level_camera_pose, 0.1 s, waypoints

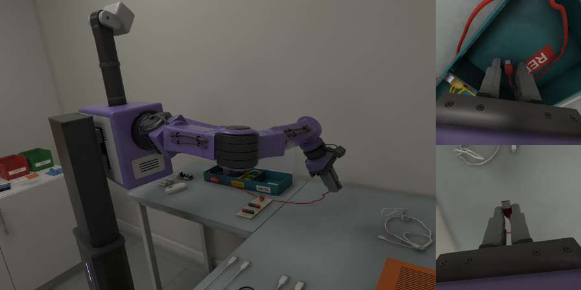R 324 423 889, 41 91 0, -66 29 -69, 14. L -18 549 1411, -1 100 0, 6 0 100, 26. Base. Camera 573, -3 26 96, 99 12 0
R581606472541591500434529431014 L496637603499600500506500600026 B500500500

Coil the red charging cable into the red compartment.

R581606472541591500434529431000 L496639603499600500506500600026
